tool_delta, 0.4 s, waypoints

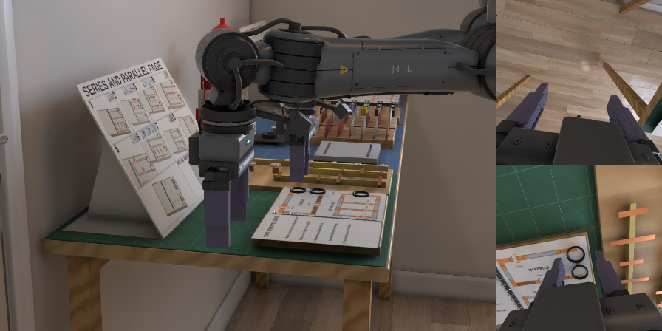R 105 408 1519, 0 100 -2, 21 2 98, 50. L -25 319 936, 0 100 0, 20 0 98, 94. Base. Camera 466, 0 25 97, 100 0 0

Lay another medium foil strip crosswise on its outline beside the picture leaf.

R548581507498500500500 L500500500
